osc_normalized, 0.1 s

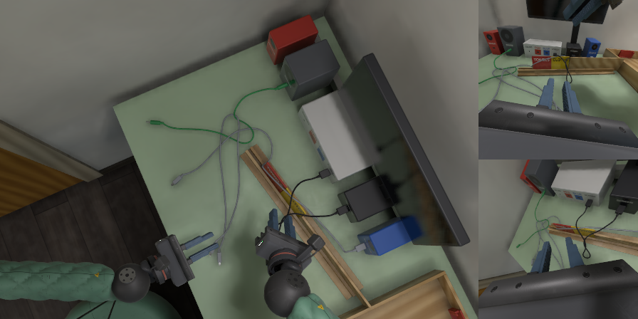R 684 -271 1015, 65 28 -71, 2 -94 -35, 29. L 570 -148 914, 78 -59 -22, -63 -76 -15, 18. Base. Camera 597 -188 2133, 15 5 -99, 42 -91 2

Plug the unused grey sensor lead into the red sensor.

[0.002, 0.001, -0.001, 0.000, 0.000, 0.000, 0.47, -0.035, -0.004, -0.006, -0.011, 0.090, 0.072, 0.67, 0.000, 0.000, 0.000]
